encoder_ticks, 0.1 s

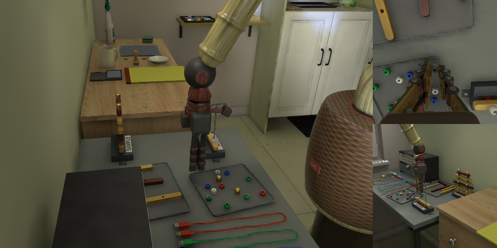R joints 1 24 38 89 0 29 -5, 577 -11 835, -1 0 -100, 6 -100 0, 13. Torso joints 252. Base. Camera 735 781 1384, -14 -88 -46, -99 14 3
2062,2315,2486,3061,2047,2379,1995,13,252,0,0,2048

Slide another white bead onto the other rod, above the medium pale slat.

2067,2266,2466,3084,2046,2425,1991,0,252,0,0,2048
